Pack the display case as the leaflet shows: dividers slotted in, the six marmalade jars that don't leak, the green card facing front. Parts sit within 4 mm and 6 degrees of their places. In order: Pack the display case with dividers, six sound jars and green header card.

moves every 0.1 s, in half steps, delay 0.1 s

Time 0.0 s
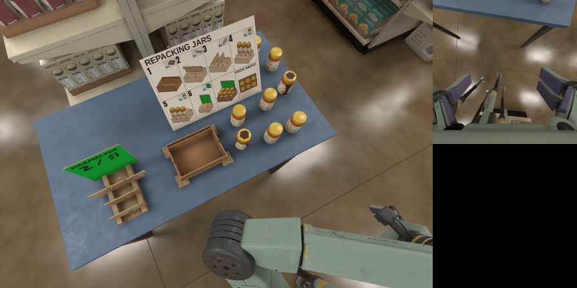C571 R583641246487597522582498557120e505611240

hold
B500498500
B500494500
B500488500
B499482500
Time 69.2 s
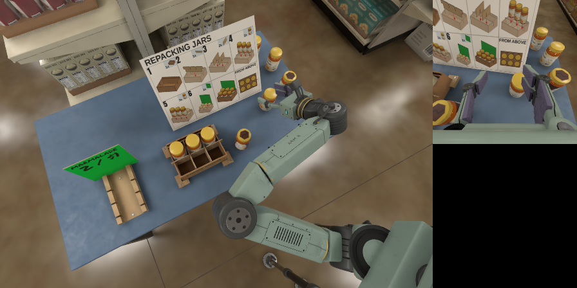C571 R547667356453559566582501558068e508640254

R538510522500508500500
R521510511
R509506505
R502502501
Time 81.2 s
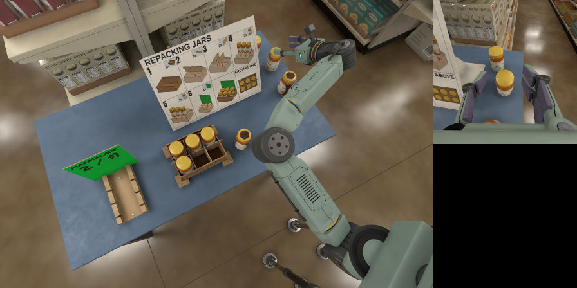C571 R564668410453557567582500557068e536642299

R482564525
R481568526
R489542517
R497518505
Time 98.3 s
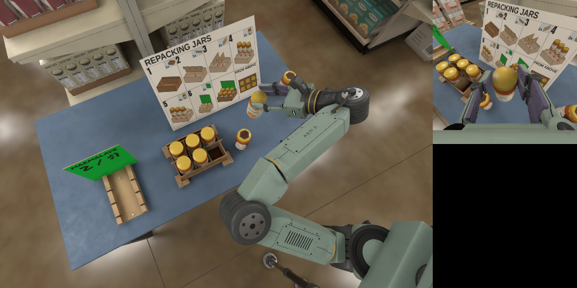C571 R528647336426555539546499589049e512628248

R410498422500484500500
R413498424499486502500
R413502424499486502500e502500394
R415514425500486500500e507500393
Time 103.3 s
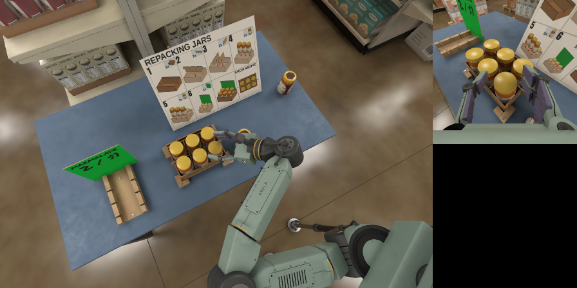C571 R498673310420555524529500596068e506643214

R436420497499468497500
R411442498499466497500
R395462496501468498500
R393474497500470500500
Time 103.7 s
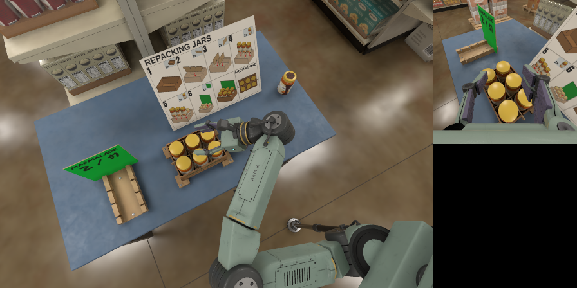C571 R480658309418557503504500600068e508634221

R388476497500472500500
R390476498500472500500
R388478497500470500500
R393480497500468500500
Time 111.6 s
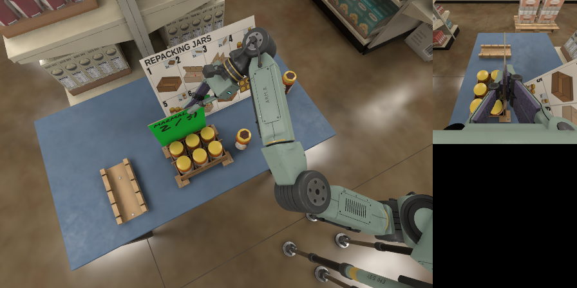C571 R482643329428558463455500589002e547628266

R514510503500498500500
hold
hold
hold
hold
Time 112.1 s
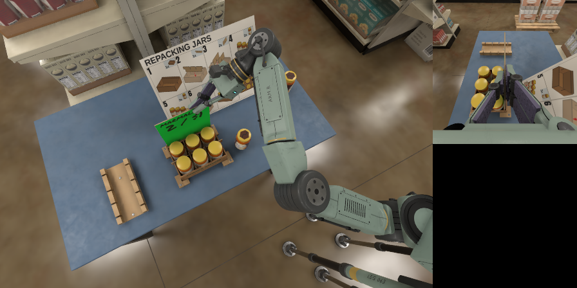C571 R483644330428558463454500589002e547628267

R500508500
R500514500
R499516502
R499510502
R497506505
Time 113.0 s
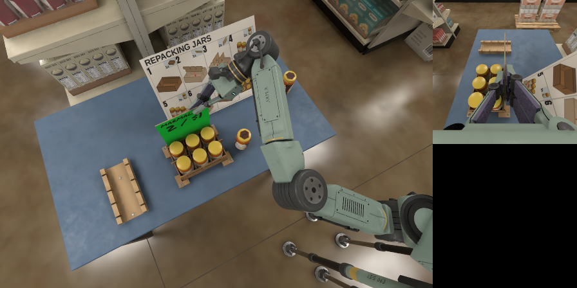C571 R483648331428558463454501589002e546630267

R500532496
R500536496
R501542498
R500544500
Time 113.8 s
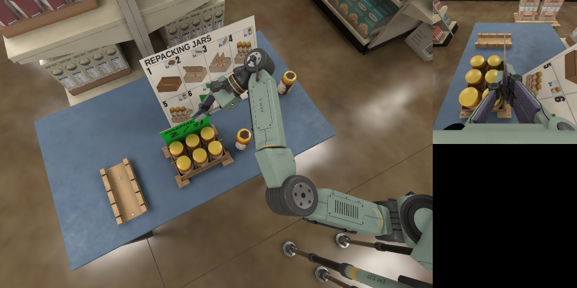C571 R483661331427558464455500589002e543636265

hold
R500504500
hold
R500500500
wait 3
R500500500500500500540
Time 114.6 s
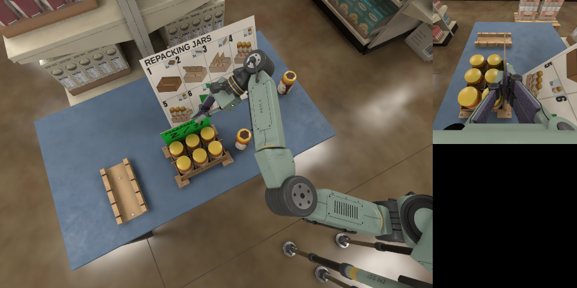C571 R483662330427558464455500589002e543637264

R500502500500500500540
R500502500500500500540
R500500500500500500540
R500500500500500500540
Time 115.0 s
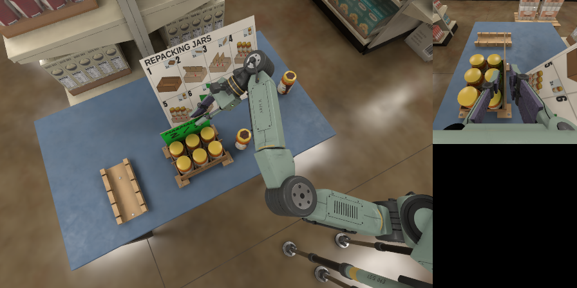C571 R483663330427558464455500589023e543637264

R500500500500500500540
R500500500500500500533
hold
hold
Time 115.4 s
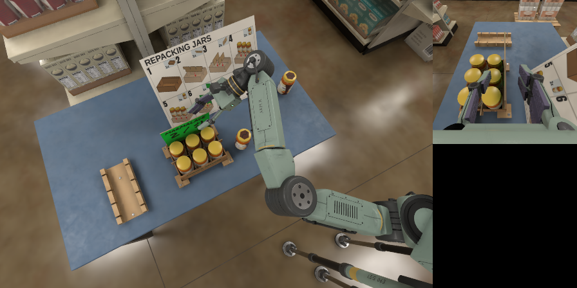C571 R483662330427558464455500589059e543637264

hold
R500498500
R500478500
R500450500
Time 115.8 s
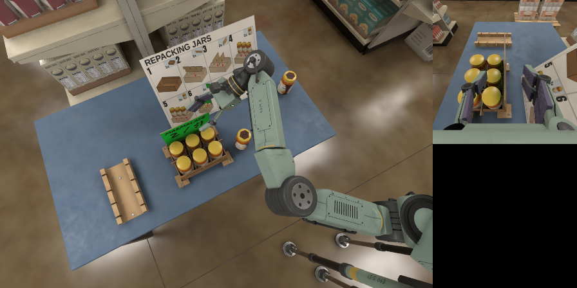C571 R483662330427558464455500589070e543637264

R508430493500510500500
R519430485500522500500
R538446468500528500500
R559468454500528500500
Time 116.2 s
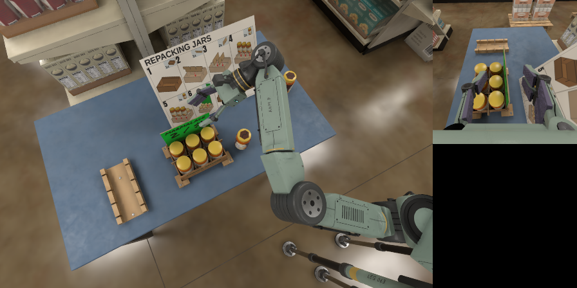C571 R487648327423558473467500594070e545629256

R567488447500524500500
R568494446498522499500
R560496451499518497500
R551498459499514497500
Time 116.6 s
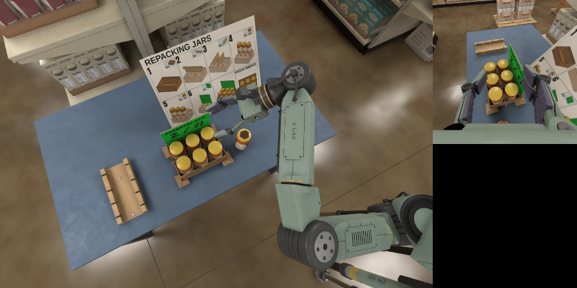C571 R499645318420558485482500598070e546627240

R536500471501508498500
R523500483500504500500
R511500492498502499500
hold
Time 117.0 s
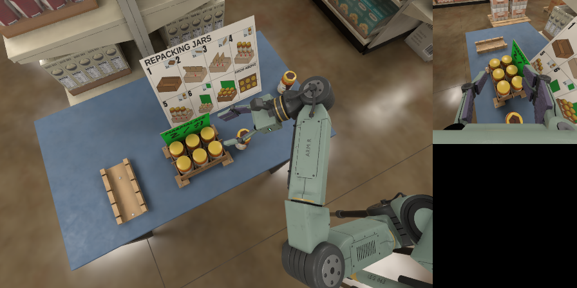C571 R506645312419558490488499599070e548627230

hold
hold
hold
hold
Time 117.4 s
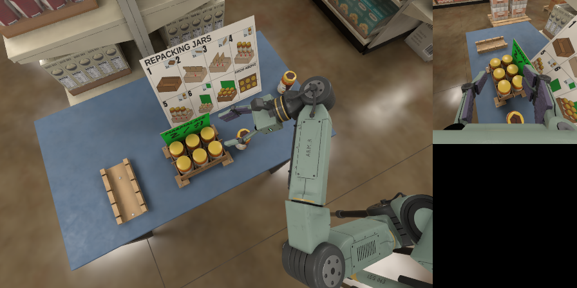C571 R506645312419558490488500599070e548627230

hold
hold
hold
hold
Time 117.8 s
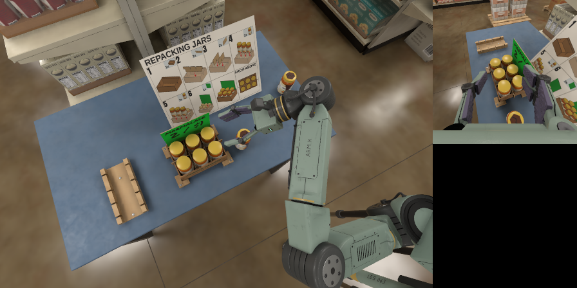C571 R506645312419558490488500599070e548627230

hold
hold
hold
hold
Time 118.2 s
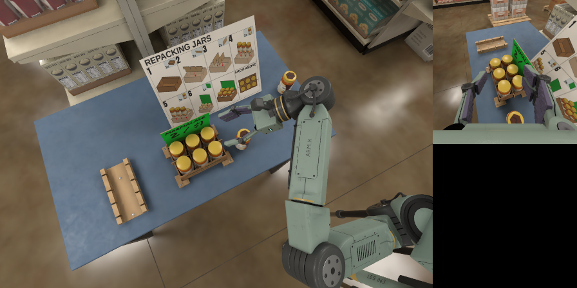C571 R506645312419558490488500599070e548627230

done
